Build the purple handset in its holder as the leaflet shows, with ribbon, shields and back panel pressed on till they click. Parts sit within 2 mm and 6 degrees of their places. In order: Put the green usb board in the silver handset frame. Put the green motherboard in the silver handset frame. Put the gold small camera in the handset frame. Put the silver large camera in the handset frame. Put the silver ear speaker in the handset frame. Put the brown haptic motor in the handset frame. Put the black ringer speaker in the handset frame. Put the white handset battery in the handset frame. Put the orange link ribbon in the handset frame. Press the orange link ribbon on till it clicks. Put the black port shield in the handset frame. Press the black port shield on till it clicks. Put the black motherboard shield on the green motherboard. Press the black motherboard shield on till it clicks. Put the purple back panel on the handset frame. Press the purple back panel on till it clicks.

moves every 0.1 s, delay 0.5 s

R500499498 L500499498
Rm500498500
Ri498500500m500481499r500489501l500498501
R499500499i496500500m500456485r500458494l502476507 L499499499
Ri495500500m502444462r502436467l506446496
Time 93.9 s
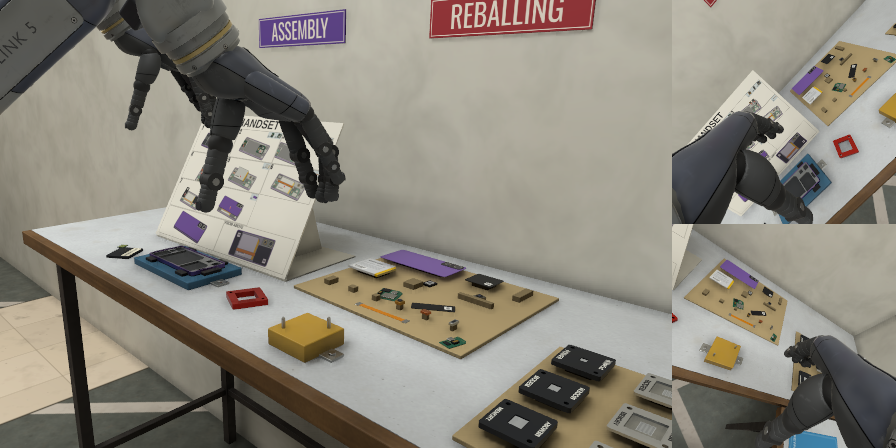C515 R483528378500600500584500554096t515488623i521606624m504606625r487607622l472604602e403524363 L440516451500600500416500446096t515512623i521394624m504394625r487393622l472396602e355507455

Rm502457456r503448447l507438468
Ri498500500m502481468r502476454l504461454
Rm501495486r501496475l502487462
Rm500499493r500500493l500501483
Rm500500495
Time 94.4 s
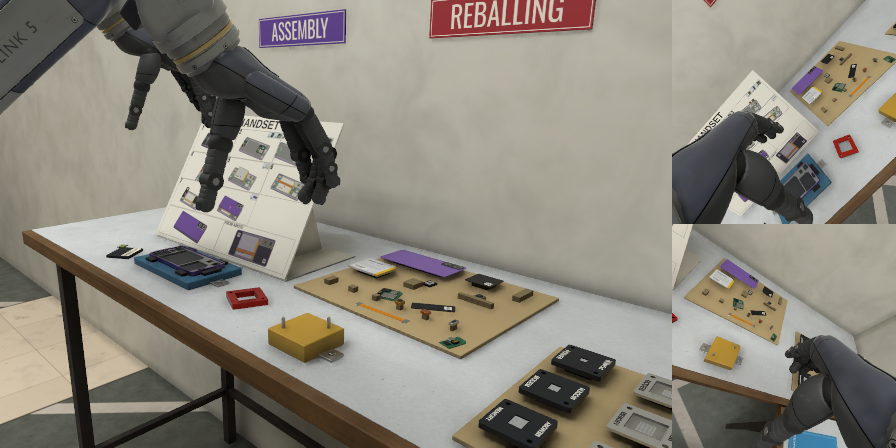C515 R483528378500600500584500554092t515488623i519606624m504586623r487592623l472599605e403524363 L440516451500600500416500446096t515512623i521394624m504394625r487393622l472396602e355507455

R500498498r500500498 L500498498
R500493498l501500499e501494500 L500493498e500494500
R500487499e500487500 L500486498e500487500
R500481499e500482500 L499481498e500482500
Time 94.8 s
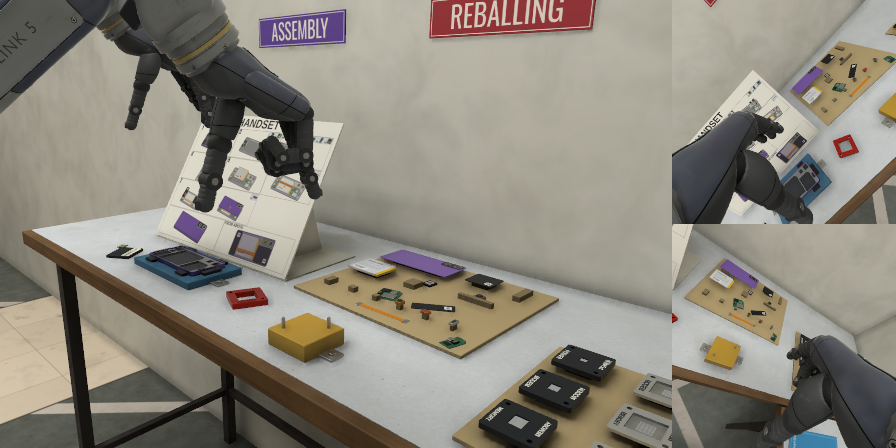C515 R483528378500600500584500554071t515488623i516605624m506544579r490540569l478539563e403524363 L440516451500600500416500446096t515512623i521394624m504394625r487393622l472396602e354507455

R499477498e501478501 L499477499e501479500
R499475498e502477501 L500475499e502479500
R500477499e501478501 L500476498e502479500
R500479499e501480500 L500478498e501480500
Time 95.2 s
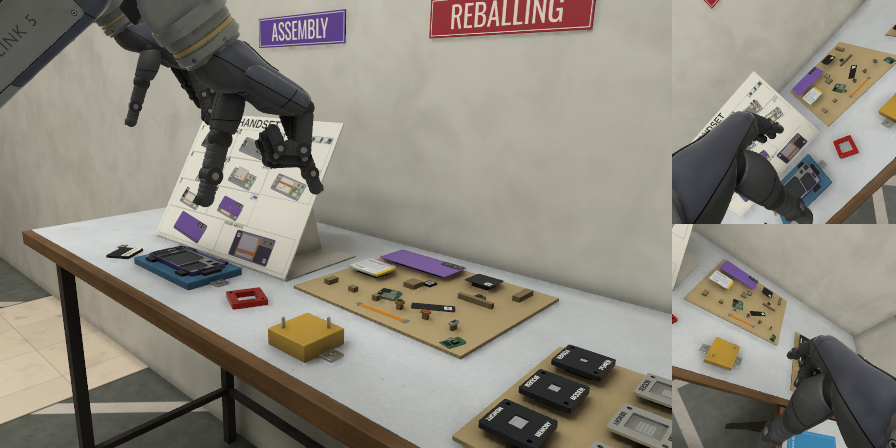C515 R483526378500600500584500554072t515488623i516605624m506544574r490540566l479539560e403523363 L440514451500600500416500446096t515512623i521394624m504394625r487393622l472396602e355505455

R499480498e501480500 L500479499e500480500
R500480498e500481500 L500481499e500482500
R500479499e501480500 L499479498e500481500
R500478499e501479500 L499478498e500479500
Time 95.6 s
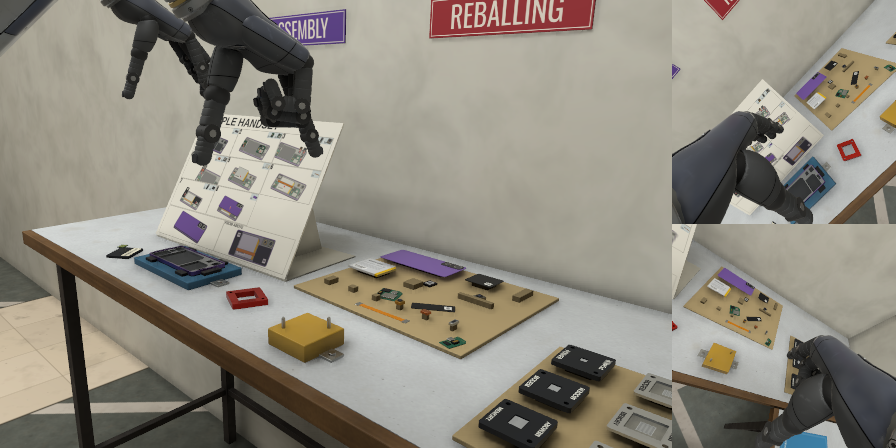C515 R483517378500600500584500554072t515488623i516605624m506544574r490540566l479539560e403513363 L440505451500600500416500446096t515512623i521394624m504394625r487393622l472396602e355496455

R499479498e500479500 L500478498e500479500
R499480498e500480500 L500480498e500481500
R500479498e501480500 L500479498e501481500
R500478498e501479500 L499478498e500479500
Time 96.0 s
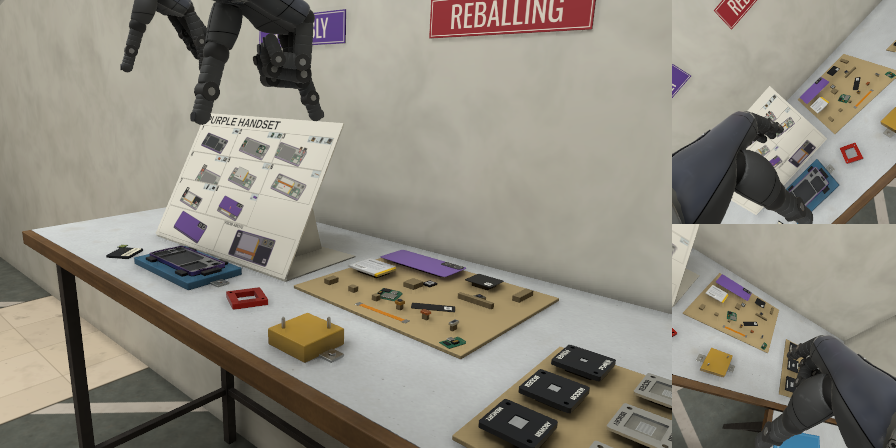C515 R483507378500600500584500554072t515488623i516605624m506544574r490540566l479539560e403504364 L440495451500600500416500446096t515512623i521394624m504394625r487393622l472396602e355487455

R500478498e500479500 L499477499e500478500
R499479499e500479500 L500478499e500479500
R499482499e499482499 L500482498e500482500
R500488498e499486499 L500488498e499487500
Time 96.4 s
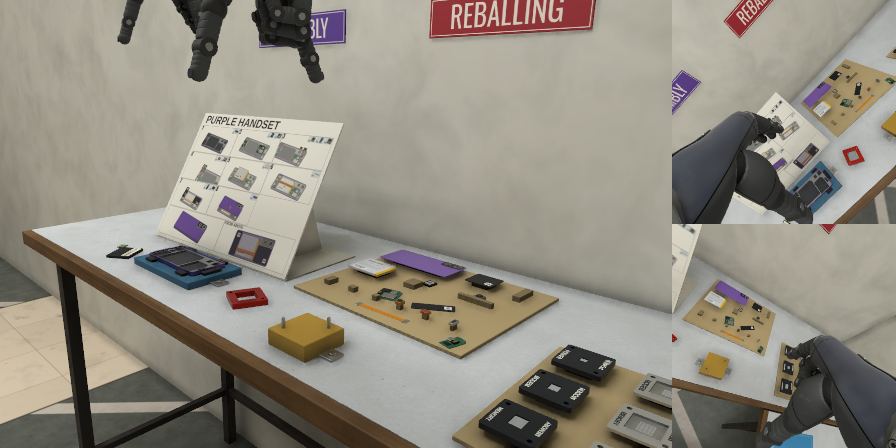C515 R483499378500600500584500554072t515488623i516605624m506544574r490540566l479539560e403495364 L440487451500600500416500446096t515512623i521394624m504394625r487393622l472396602e355478455

R500495498 L499494498
hold
hold
L500498499
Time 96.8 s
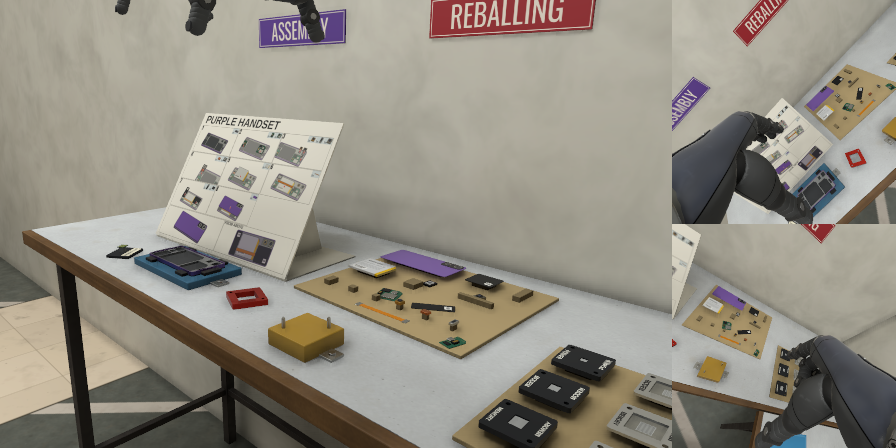C515 R483488378500600500584500554072t515488623i516605624m506544574r490540566l479539560e403486363 L440476451500600500416500446096t515512623i521394624m504394625r487393622l472396602e355468455

hold
hold
R499500497
R499504494499502501500
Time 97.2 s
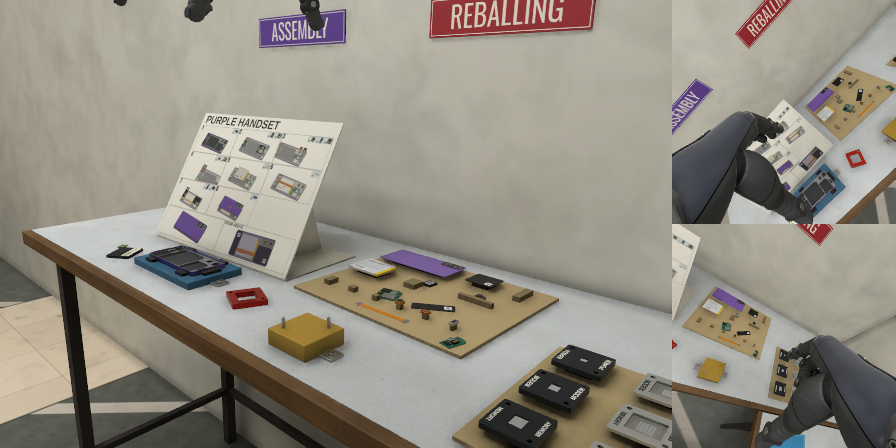C515 R483487378500600500584500554072t515488623i516605624m506544574r490540566l479539560e403482363 L440475451500600500416500446096t515512623i521394624m504394625r487393622l472396602e354465455

R499510489498504504500
R499517483497507506500
R499523477496510507500
R498527471494512508500
R495531465493515510500
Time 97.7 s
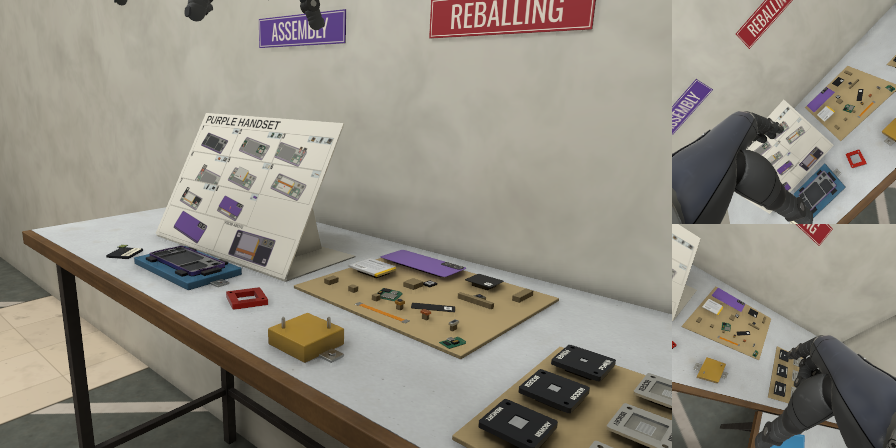C515 R483487378500600500584500554072t515488623i516605624m506544574r490540566l479539560e403482363 L440474451500600500416500446096t515512623i521394624m504394625r487393622l472396602e355465455

R493534460493518511500e506520493
R493534458493519511500e510524491
R496531461494518510500e514524491
R504523475499511506500e518523492
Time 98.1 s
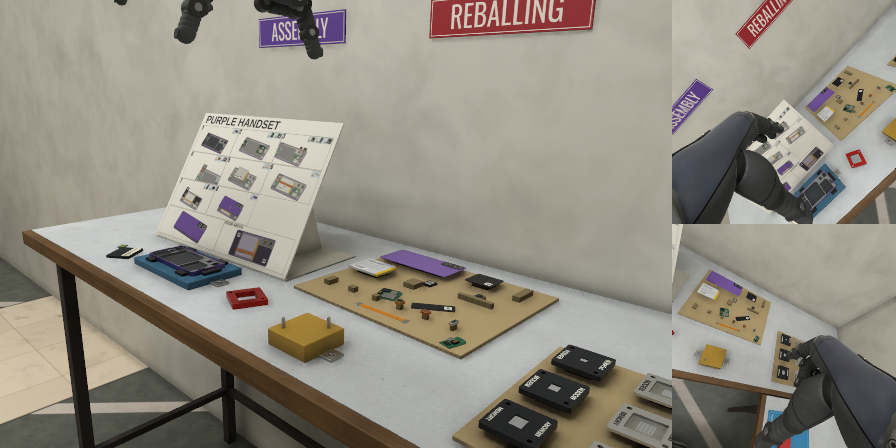C515 R482494371492600496589509545072t515488623i516605624m506544574r490540566l479539560e403485362 L440474451500600500416500446096t515512623i521394624m504394625r487393622l472396602e355465455

R514510497506501500500e521519493
R519498516510492496500e522514494
R519492526511487493500e521511494
R518489529512484492500e520510495
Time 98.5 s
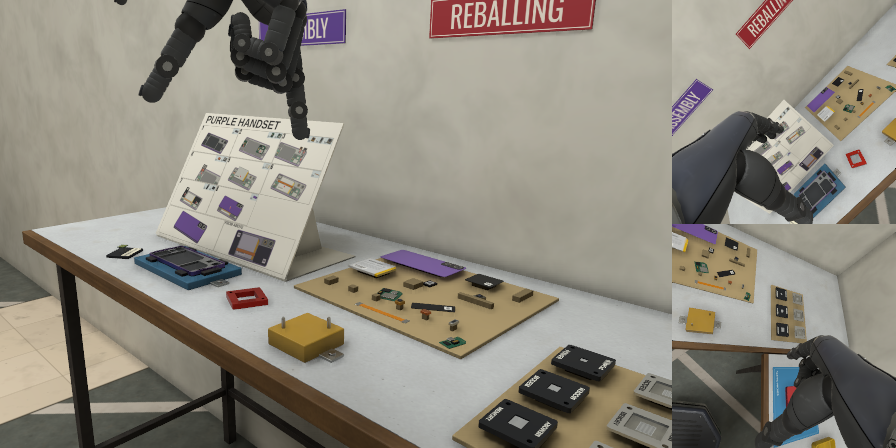C515 R479509355474596490594528519072t515488623i516605624m506544574r490540566l479539560e406494359 L440474451500600500416500446096t515512623i521394624m504394625r487393622l472396602e354465455

R516487530512483492500e520508495
R514486531512481492500e521509493
R511485532513480492500e522510491
R507486531513479493500e521510490
